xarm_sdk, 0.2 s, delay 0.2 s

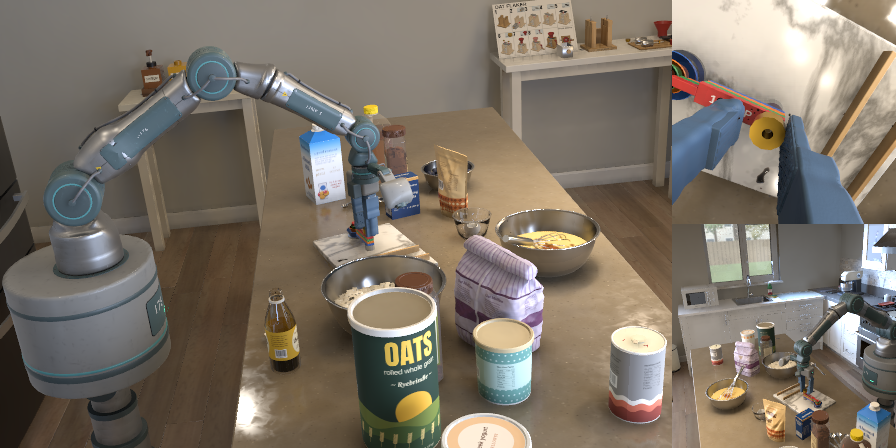R 693 110 70, 1 0 -100, 45 -90 0, 34. Base. Camera 620 -1702 853, -1 92 -39, 99 -3 -10
arm.set_servo_cartesian([693.2, 110.4, 69.8, 179.8, -0.4, 26.5])
arm.set_gripper_position(320)
base.move(0.0, 0.0, 0.0)

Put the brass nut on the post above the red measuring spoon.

arm.set_servo_cartesian([694.0, 110.0, 70.4, 179.9, -0.2, 30.3])
base.move(-0.1, 0.0, 0.0)
